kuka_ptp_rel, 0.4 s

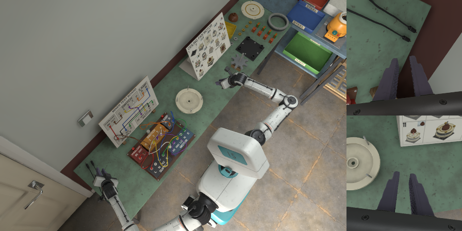R joints 105 101 -105 114 72 -65 31, 434 -533 191, 48 -13 -87, -26 -97 0, 20. L joints 52 65 -61 86 74 -37 134, 638 388 118, 69 -21 -69, 69 49 54, 23. Torso joints 382. Base. Camera 137 431 1825, 21 -33 -92, -77 -63 5

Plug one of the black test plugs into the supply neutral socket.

L: PTP_REL {A1 -3.50, A2 -7.35, A3 5.19, A4 -15.67, A5 11.10, A6 5.10, A7 12.48}
